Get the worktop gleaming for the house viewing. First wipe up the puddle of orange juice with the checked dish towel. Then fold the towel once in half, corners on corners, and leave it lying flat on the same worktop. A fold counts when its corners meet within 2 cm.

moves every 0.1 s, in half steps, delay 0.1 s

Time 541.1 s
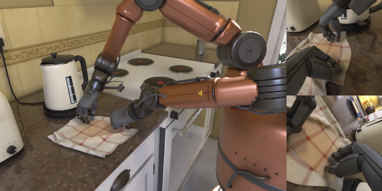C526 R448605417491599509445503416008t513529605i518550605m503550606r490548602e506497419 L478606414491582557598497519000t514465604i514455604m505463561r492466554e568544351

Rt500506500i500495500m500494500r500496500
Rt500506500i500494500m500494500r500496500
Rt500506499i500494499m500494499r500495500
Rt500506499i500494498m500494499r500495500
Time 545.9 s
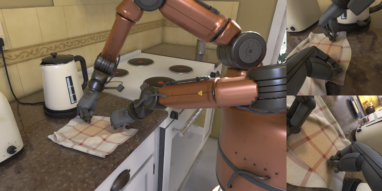C526 R448605417491599509446503416000t512541604i517544606m505540605r489538602e506497419 L478606414491582557598497519000t514465604i514455604m505463561r492466554e568544351

hold
hold
R501498502496500501500t503521489i499485493 Lt499499500i500499500m500500501r500500501
R504494502491500505500t502509495i500495498m499499498r500506501 Lt499492497i501506498m500501500r500500499
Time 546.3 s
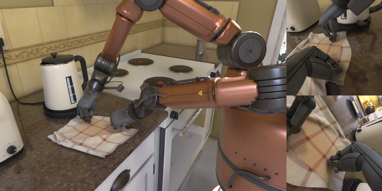C526 R448605417491599509445503416000t512541604i517544606m505540605r489538602e506497419 L478606414491582557598497519000t514465604i514455604m505463561r492466554e568544351

R507496502t501493500i500504499m498508500r500509500 Lt500484493i502514494m500500497r500500498
R507500502t500485500i500508499m499513500r500511500 Lt501478489i504520490m500500497
Rt500485501i500508499 Lm500500497r500500498
R500504500i500506500m500507501r500508500 Lm500500497r500500498
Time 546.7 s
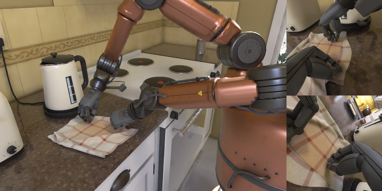C526 R450604417489599505446498416005t513532604i517549605m504550605r489548602e506497421 L478606414491582557598497519000t514462603i514456604m505463558r492466552e568544351

R500506500r500505500 Lr500500498
R500506500 Lm500500497r500500498
R497504503 Lr500500498
R495502504 Lm500500498r500499498
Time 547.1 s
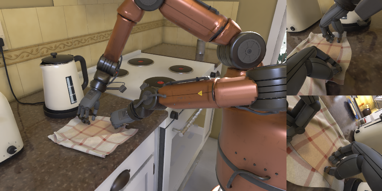C526 R449605417489599505445498416015t513525604i518553605m504554605r489554602e506497421 L478606414491582557598497519000t514462603i514456604m506463555r492466550e568544351

R491502508 Lm500499498r500499498
R486502509
R486502509 Lr500499499
R491502508
